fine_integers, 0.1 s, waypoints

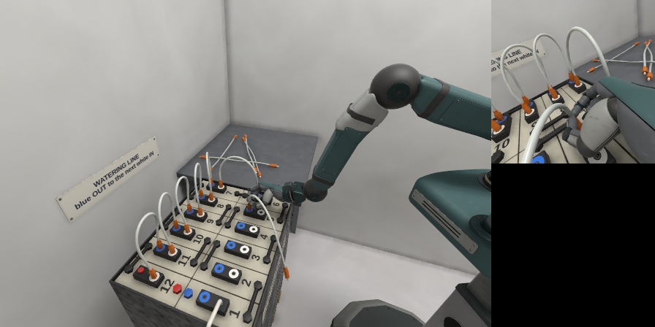R 293 624 915, -26 83 -49, 95 30 0, 0, tips 17 39 106, 18 57 108, 6 44 67. Base. Camera -321 679 1479, 84 -7 -54, -8 -100 -1
29252,62431,91456,-12901,-17572,-7561,0,1707,3879,10582,1841,5670,10783,645,4364,6683,0,0,0

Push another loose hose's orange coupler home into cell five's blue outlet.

29314,62352,91351,-12973,-17585,-7588,0,1908,5027,9880,2040,4659,10198,641,4360,6570,-39,0,-4
